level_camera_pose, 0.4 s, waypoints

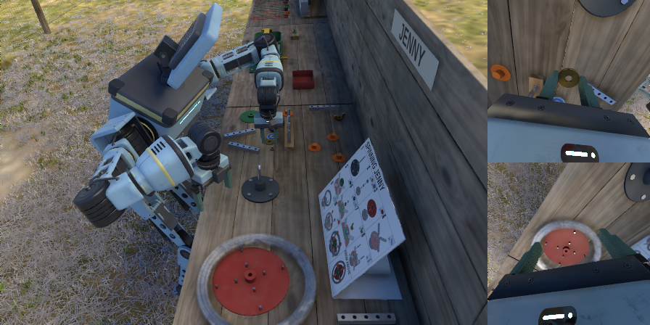R -149 736 782, 0 100 0, 64 1 77, 110. L 36 858 1219, 0 100 0, -100 0 8, 39. Base. Camera 1811, -5 62 78, 100 8 0
R463684445500600500564501577110 L509714555500600500400500508039 B500500500

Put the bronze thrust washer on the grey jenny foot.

L503700522500600499400500508029
